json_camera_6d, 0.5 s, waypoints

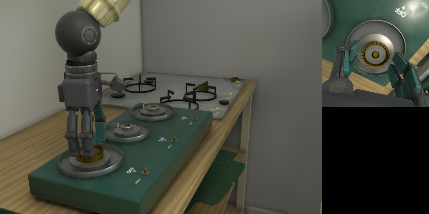R -157 75 740, 2 95 32, -15 32 -94, 69. Camera 417, -1 -95 -32
{"arm": {"position": [-0.157, 0.075, 0.740], "rotation": [0.988, 0.035, -0.150, -0.153, 0.319, -0.935], "gripper": 0.069}}

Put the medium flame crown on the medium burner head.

{"arm": {"position": [-0.131, 0.015, 0.784], "rotation": [0.987, 0.040, -0.158, -0.162, 0.319, -0.934], "gripper": 0.057}}
